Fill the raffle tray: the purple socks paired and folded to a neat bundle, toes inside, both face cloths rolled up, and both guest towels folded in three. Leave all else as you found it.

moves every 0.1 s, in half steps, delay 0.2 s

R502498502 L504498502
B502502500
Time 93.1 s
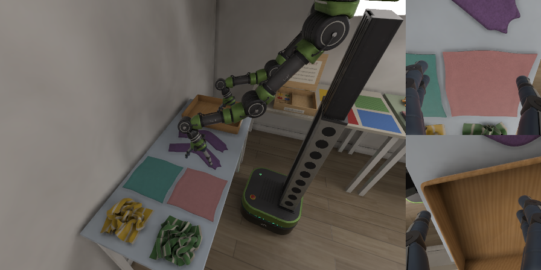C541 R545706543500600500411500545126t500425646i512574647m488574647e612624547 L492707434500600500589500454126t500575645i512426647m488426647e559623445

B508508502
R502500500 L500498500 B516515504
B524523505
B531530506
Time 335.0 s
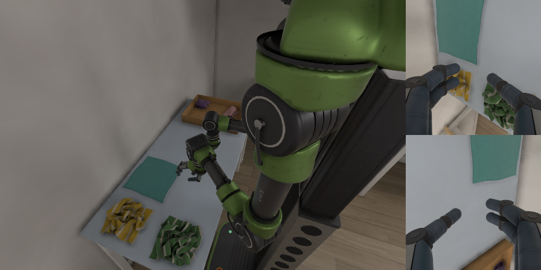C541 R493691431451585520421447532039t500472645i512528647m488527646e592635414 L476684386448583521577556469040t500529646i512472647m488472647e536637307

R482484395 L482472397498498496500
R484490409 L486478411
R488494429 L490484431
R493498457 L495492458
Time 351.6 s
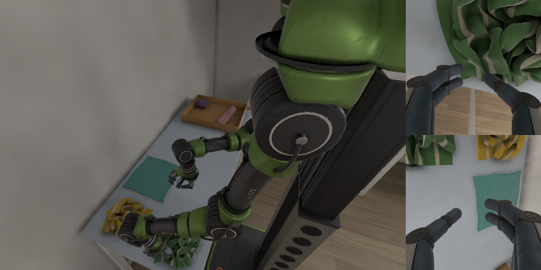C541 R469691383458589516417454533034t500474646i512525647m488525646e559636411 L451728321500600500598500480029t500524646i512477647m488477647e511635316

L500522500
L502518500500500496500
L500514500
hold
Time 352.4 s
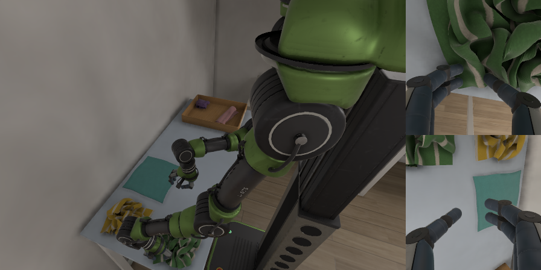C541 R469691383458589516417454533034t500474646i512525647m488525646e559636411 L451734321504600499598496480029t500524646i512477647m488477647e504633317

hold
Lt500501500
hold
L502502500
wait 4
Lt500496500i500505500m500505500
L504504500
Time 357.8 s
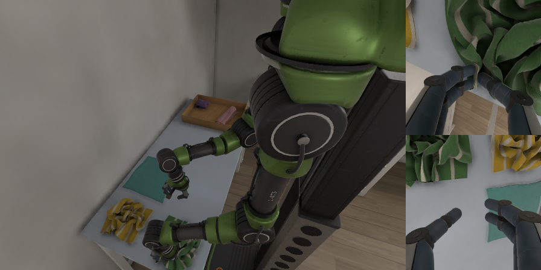C541 R464699371476597510410474535034t500474646i512525647m488525646e540631403 L451732321457590511587544478001t500514645i512495647m488497647e539637313

R483524456492500487500 L506494497511506539500
R484522462495500489500 L506494497508506533500
R489516471497500490500 L506494497505504526500
R494510483497500494500 L504496498504502516500
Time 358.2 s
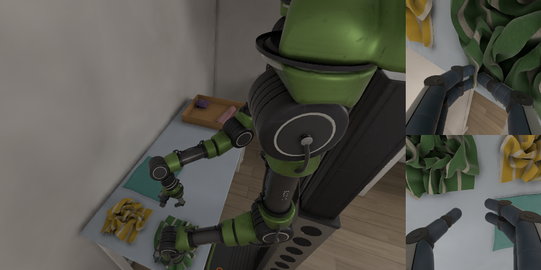C541 R460703364484598507408483536034t500474646i512525647m488525646e530625398 L451731320439577518574563478001t500514645i512495647m488497647e549636314

hold
R502500498
hold
hold
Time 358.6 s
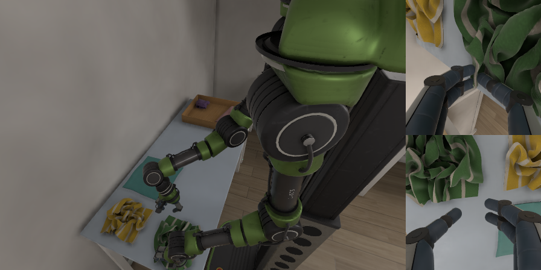C541 R459705360487599506408486537034t500474646i512525647m488525646e526623397 L451731320433571521568570479001t500513645i512494647m488497647e552635314

hold
hold
L504500502
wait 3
R502500502 L502496502
R502508502e500508500 Le506508499
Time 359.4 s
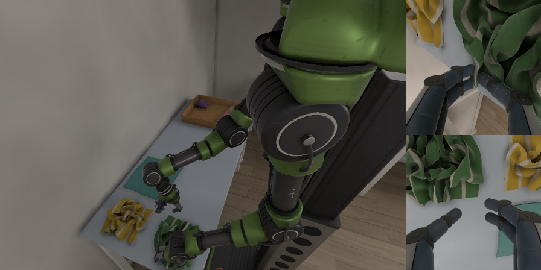C541 R459705360487599505408486536034t500474646i512525647m488525646e526623397 L451731320433571521568570479001t500513644i512495647m488497647e552635314

R502516502e500518500 Le510516501
R502526500e500530500 Le514526500
R502534500e500538500 Le518534500
R502540500e500544500 Le518538500
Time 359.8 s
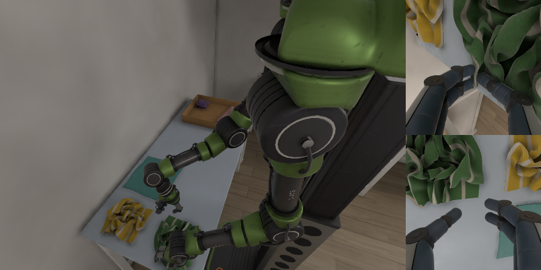C541 R459708360487599505408486537034t500474646i512525647m488525646e526625397 L452731320433571521568570479001t500513644i512495647m488497647e553637314

R502544502e500548500 Le520542500
R502546502e500548500 Le520544500
R502548502e500548500 Lm500512494e518544500
R502544502e500546500 Le516542500
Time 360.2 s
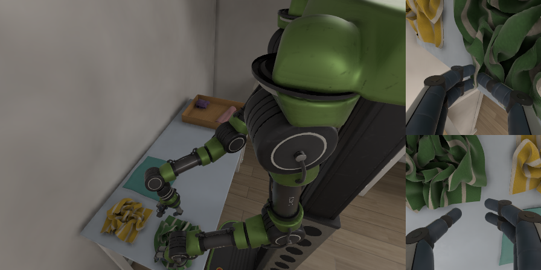C541 R459715360487599505408486537034t500474646i512525647m488525646e526633397 L452731320433571521568570479000t500513644i512495647m488497646e557644314

R502540502e500542500 Le512538501
R502532500e500534500 L502500502e510530501
R502524500e500524500 Le506522501
R502514500e500514500
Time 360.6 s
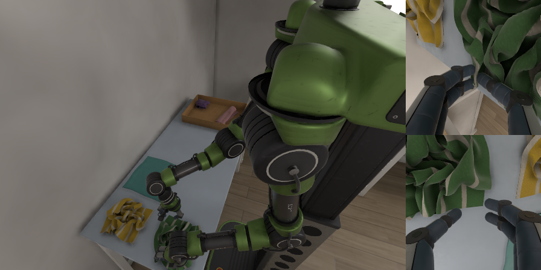C541 R459723360487599505408486537034t500474646i512525647m488525646e526640397 L451730320433571521568570479000t500513644i512495647m488497646e559651314

hold
hold
hold
hold
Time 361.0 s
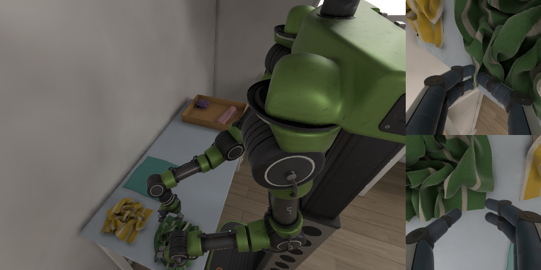C541 R459725360487599505408486537034t500474646i512525647m488525646e526642397 L451731320433571521568570479000t500513644i512495647m488498646e560653314

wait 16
R502500502
R502504504498502498500
R502512504497504494500
R502520504495506489500
R502526504492508485500
R502528504492508487500
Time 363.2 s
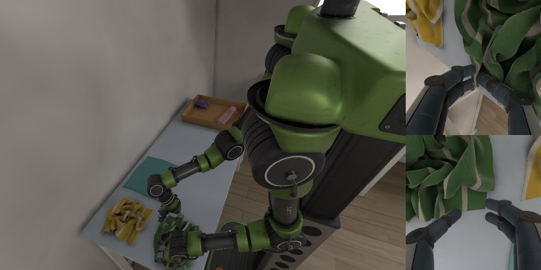C541 R459726361489599505408488538034t500474646i512525647m488525646e524641396 L451731320433571521568570479000t500513644i512495647m488498646e560653314

R502528504495506491500
R502526502497502492500
R502522502497500494500
R502518502498500496500
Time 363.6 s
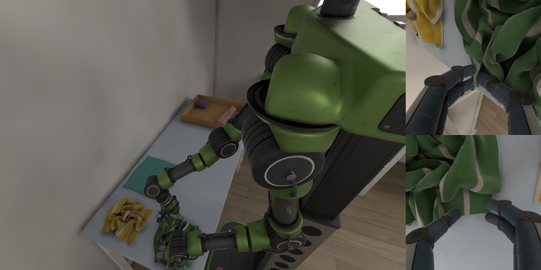C541 R459731361497600501409497542034t500474646i512525647m488525646e517636395 L451731320433571521568570479000t500513644i512495647m488498646e560653314

R502512502
hold
hold
R504500502
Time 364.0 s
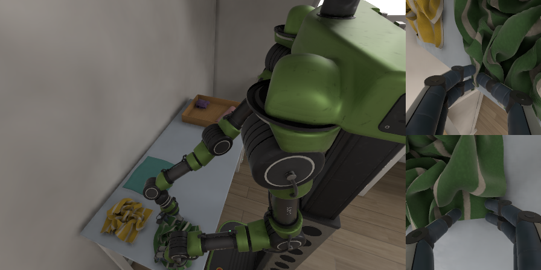C541 R459734361499600500409499542034t500474646i512525647m488525646e511631394 L451731320433571521568570479000t500513644i512495647m488498646e560653314

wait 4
R504500504
hold
hold
Rt500500499
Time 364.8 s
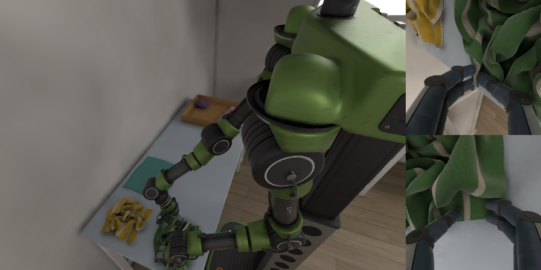C541 R459735361499600500409499542034t500474646i512525647m488525646e512631394 L451731320433571521568570479000t500513644i512495647m488498646e560653314

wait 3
Rt500500501
R504500502
R504502502
R504502502500500498500i500501500m500501501
hold
hold
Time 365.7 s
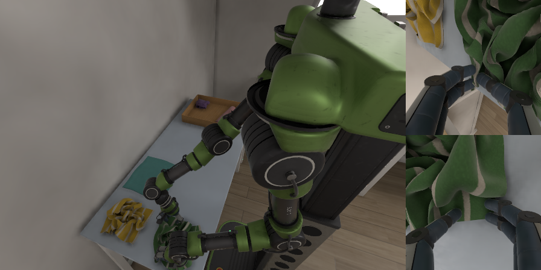C541 R460735361499600500409499542034t500474646i512525646m488525646e511631394 L451731320433571521568570479000t500513644i512495647m488498646e560653314

hold
Ri500501501
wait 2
Rt500506499i500496500m500495500
Rt500506500i500495500
Rm500495500
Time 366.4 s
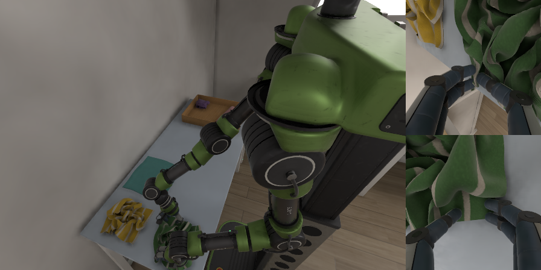C541 R459735361500600500409500542034t500474646i512525646m488525647e510630393 L451731320433571521568570479000t500513644i512495647m488498646e559653314

Rt500505500i500495500m500495500
Rt500505500i500496500m500496500
Rt500505500i500496500m500496500
Rt500505500i500496500m500496500
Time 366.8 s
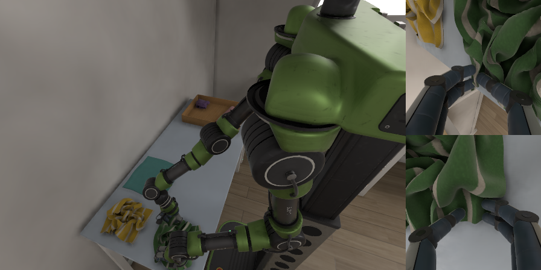C541 R459735361500600500409500542021t500481646i512519646m488519646e510630393 L451731320433571521568570479000t500513644i512495647m488498646e559653314

Rt500505500i500496501m500496501
Rt500505500i500496501m500496501
Rt500505500i500496500m500496500
Rt500505500i500495500m500495500
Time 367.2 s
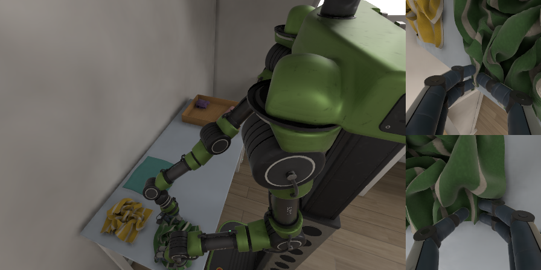C541 R459735361500600500409500542011t500487646i512515646m488514646e510629393 L451731320433571521568570479000t500513644i512495647m488498646e560653314

Rt500505500i500495500m500495500
Rt500505500i500496500m500496500
Rt500506500i500495500m500495500
Rt500507499i500495500m500495500
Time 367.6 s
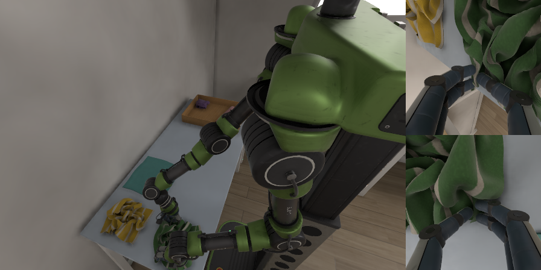C541 R459735361500600500409500542001t500491646i512510647m488509647e510629393 L451731320433571521568570479000t500513644i512495647m488498646e559653314

Rt500501499i500494500m500494500
Rt500504498i500497499m500497499
R504504502t500511495i500493497m500493497
R506502501t500517492i500489495m500489495
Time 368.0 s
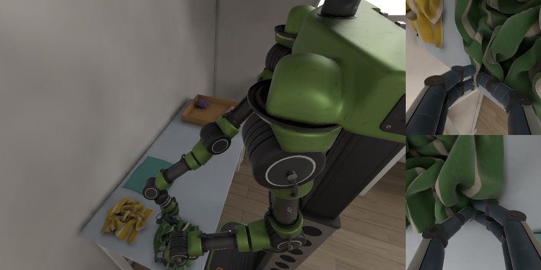C541 R459734361500600500409500542000t500491647i512509648m488508648e510629393 L451731320433571521568570479000t500513644i512495647m488498646e559653314

Rt500521489i500486493m500486493
hold
Rt500519490
hold
